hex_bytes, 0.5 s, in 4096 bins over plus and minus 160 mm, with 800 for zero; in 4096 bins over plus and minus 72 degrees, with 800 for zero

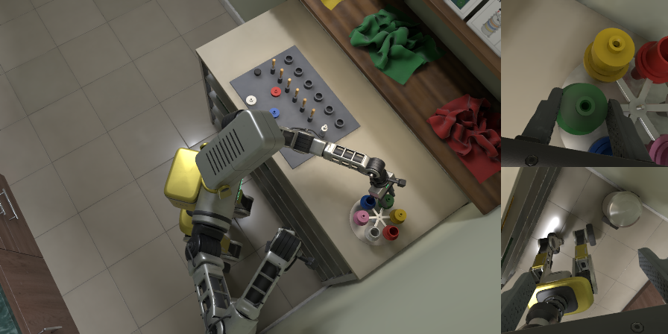R 96 1193 137, 0 100 0, -24 0 -97, 110. L 570 1561 399, 47 80 -37, -63 1 -78, 46. Base. Camera 1666, 1 95 32, 100 -1 0

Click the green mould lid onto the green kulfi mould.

8008008008008008000008428037B27FD8027FE76E800800800
